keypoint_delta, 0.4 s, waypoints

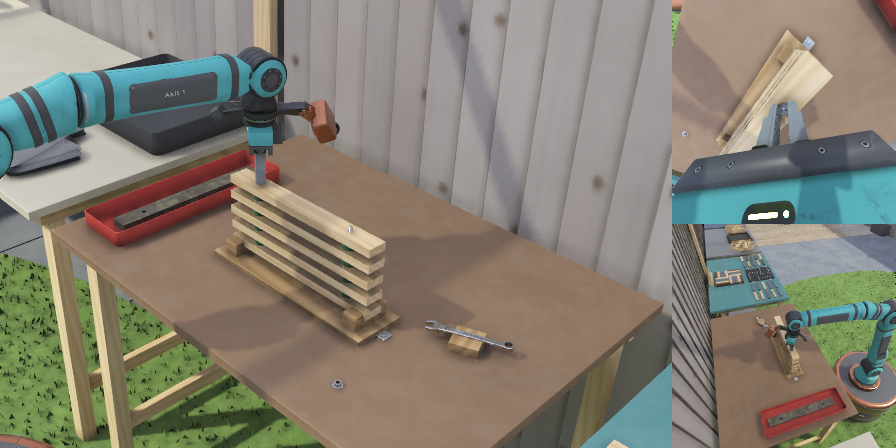R -130 843 1601, -1 100 1, -10 -1 99, 12. Camera 1052, 2 51 86, 100 -3 0

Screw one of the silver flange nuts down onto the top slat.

R500499500476500516525500486
